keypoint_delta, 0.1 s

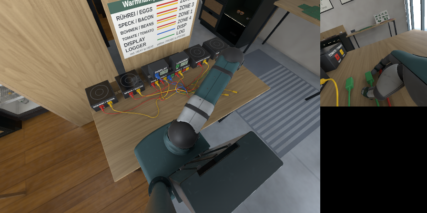R 445 766 687, -8 50 86, 100 0 9, 25, tips 16 19 124, 16 74 126, 6 44 75. Base. Head -31 62. Camera 1579, 0 88 47, 100 0 0

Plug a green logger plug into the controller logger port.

R495502508501500499492500500t500500500i500500500m500500499 B500500500 E500500
